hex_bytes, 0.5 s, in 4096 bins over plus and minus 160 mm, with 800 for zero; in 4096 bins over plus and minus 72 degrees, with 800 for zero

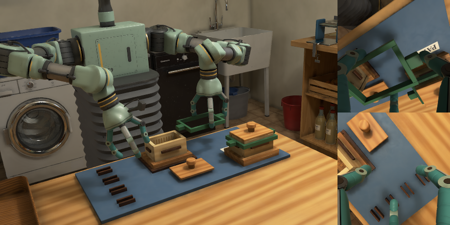R -144 486 1013, 37 93 -8, -64 19 -75, 92, tips 0 -54 147, 46 27 147, -47 27 147. L 114 494 1250, 0 100 0, 89 0 45, 111, tips 0 60 147, 57 -31 147, -58 -32 147. Base. Camera 622, -3 35 94, 100 8 0

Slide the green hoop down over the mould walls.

7FE8037FE80080080059480080080080080080080080080082A2707E280080080051E8008008007FE7F07F38127E87FF800800800
